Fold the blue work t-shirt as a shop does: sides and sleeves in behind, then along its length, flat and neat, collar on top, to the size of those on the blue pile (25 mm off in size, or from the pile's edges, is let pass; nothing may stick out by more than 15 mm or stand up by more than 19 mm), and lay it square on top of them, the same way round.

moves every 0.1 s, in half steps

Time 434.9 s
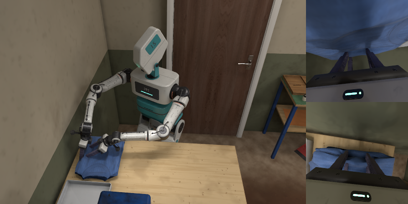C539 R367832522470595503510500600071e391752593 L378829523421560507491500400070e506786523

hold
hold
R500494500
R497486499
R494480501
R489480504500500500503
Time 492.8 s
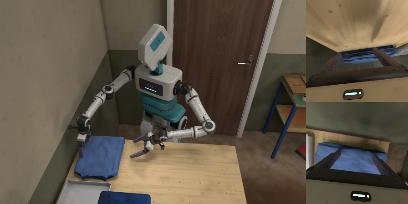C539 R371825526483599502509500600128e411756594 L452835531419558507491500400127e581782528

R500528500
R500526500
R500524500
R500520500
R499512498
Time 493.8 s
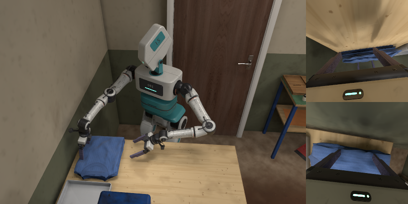C539 R370831526483598502509500600128e414761592 L452835531419558507491500400127e581782528

hold
R497502499
R497494499
R497484499e489488504
R497474499e485482506
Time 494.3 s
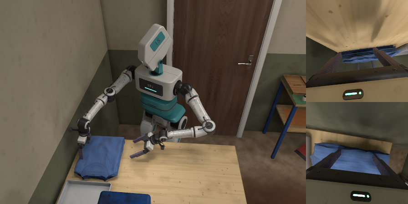C539 R370829526483598502509500600128e414760592 L452835530419558508491500400127e581782528

R500468500e490480506
R502468499e495482503
R500474500500500500482e497486502
R500484500e495490503
R503494501500500500460e491494505
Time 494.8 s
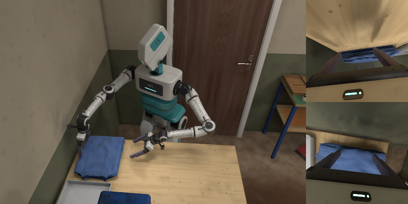C539 R370822526483598502509500600126e412755593 L452835531419558507491500400127e581782528

R504498500500500500460e490496503
R503498501500500500460e493496504
R503498501500500500464e497496502
R503498501500500500460
R504498500500500500460
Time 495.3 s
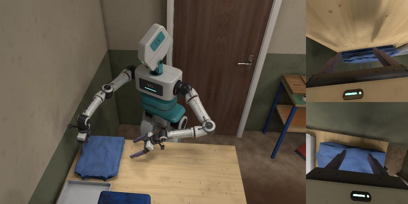C539 R371822526483598502509500600082e410754594 L452835530419558507491500400127e581782528

R502498499500500500460
R502498499500500500469
hold
hold
hold
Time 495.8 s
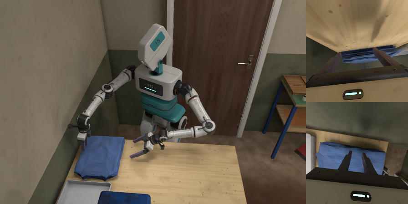C539 R371822525482598502509500600040e410754595 L452835531419558507491500400127e581782528

hold
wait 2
R500508500
R500516500
R500524500
R500526500
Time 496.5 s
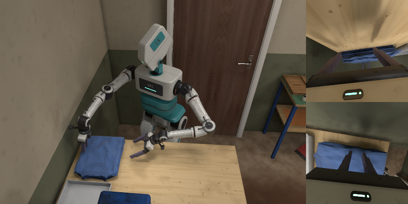C539 R371825526483598502509500600040e410756594 L452835531419558507491500400127e581782528

R500528500
R500526500
R500524500
R498520501
R498512501
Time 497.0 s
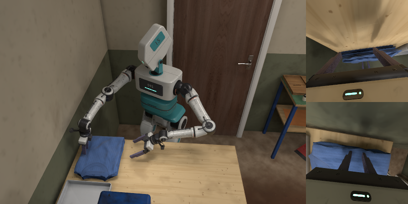C539 R371831526482598502509500600040e410759594 L452835531419558507491500400127e581782528

R498506501
R496506500
hold
hold
hold
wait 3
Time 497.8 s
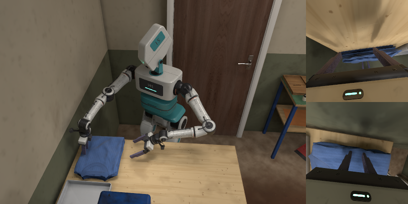C539 R371831526483598502509500600040e411760594 L452835531419558507491500400127e581782528

R497492502
R497478502
R496468500
R500466500
R509468499499500498500
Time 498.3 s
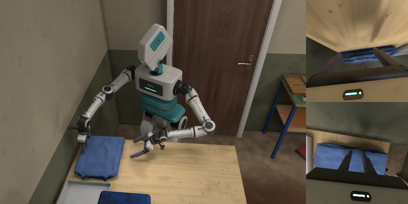C539 R370825526483598502509500600040e410756594 L452835531419558508491500400127e581782528

R513470499501500497506
R528472500500500496500
R545472497500500496513
R553474499500500496500e483468515
R562482498500500496504
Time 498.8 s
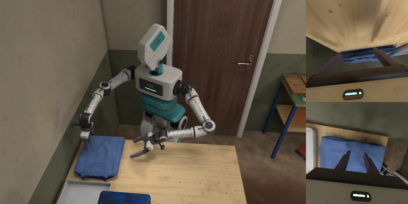C539 R379818525486599501509500600053e405750598 L452835531419558508491500400127e581782528

R560490499500500496500
R557496499500500493504
R557498499500500493500
R557500499499500494504
R556500500500500496500
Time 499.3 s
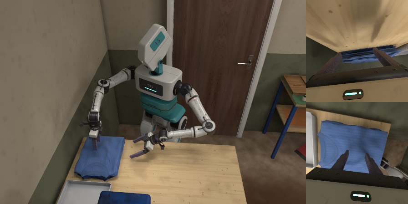C539 R396816525490600501509500600065e403747600 L452835530419558508491500400127e581782528

R556502500501500495500
R556502500500500493500
R556504500499500494505
R553504499500500496500e506494499
R551504500500500496500e507494496
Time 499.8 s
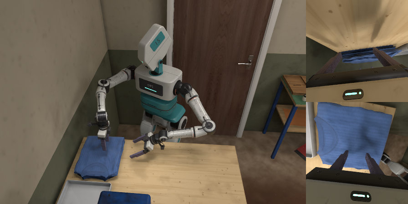C539 R411817525495600500509500600070e405746599 L452835531419558507491500400127e581782528

R549502501500500496500e505496497
R545504501500500496504
R542506501500500496500
R540506502500500496500
R538506501
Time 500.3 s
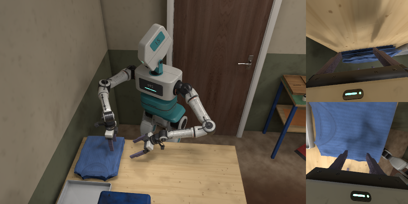C539 R423818525499600500509500600074e406746598 L452835530419558507491500400127e581782528

R531504501501500497500
R517502502
hold
hold
hold
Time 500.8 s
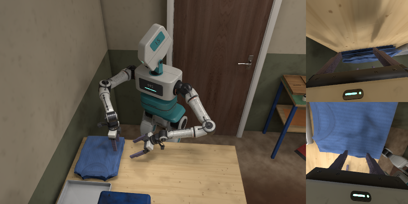C539 R427819525500600500509500600074e407746597 L452835531419558507491500400127e581782528

R501502490497500499493 L500500500500500500488
R500502481493500500483 L500500500500500500469
R501504474491500501500
R501504469491500501473 L500500500500500500460
R503504466489500502500
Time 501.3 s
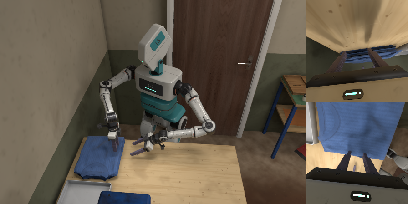C539 R427819520500600495510505599043e408748596 L452835531419558507491500400076e581782528

R504504463488500503487 L500500500500500500477
R501504462487500501500
R503504461488500500488 L500500500500500500477
R503504461488500500500e516500491
R504504463488500503490 L500500500500500500480
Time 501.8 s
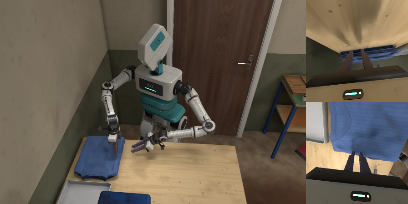C539 R428821510499599484509516598018e412749594 L452835530419558507491500400031e581782528

R501502467488500503500
R501502469489500502493 L500500500500500500488
R500502472491500501500
R503502477493500500500
R502502487
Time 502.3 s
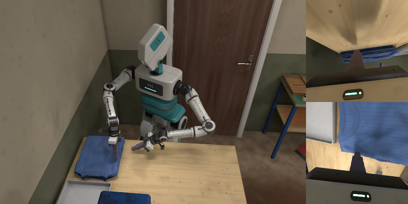C539 R429821502498597475509525596000e415750592 L452835530419558507491500400000e581782528

hold
hold
hold
R498500489
R497504479
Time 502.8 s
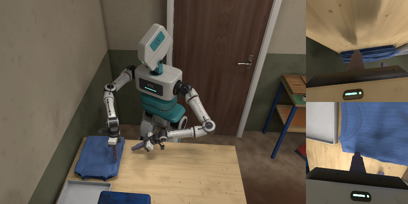C539 R428821500498597474509526596000e416751591 L452835531419558507491500400000e581782528

R499508475
R497512476
R499516482
R499520487
R499524491
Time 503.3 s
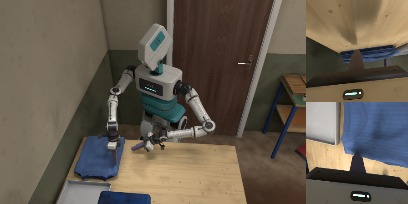C539 R428826495498597475509525596000e426756587 L452835530419558507491500400000e581782528

R500526493
R500526496
R501524497
R499514498
hold
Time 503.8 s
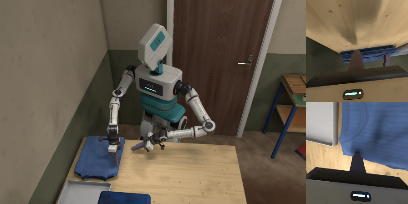C539 R428831494498597474509526596000e430760586 L452835531419558507491500400000e581782528

hold
hold
R500492500
R500480500
R498474501
R499474503
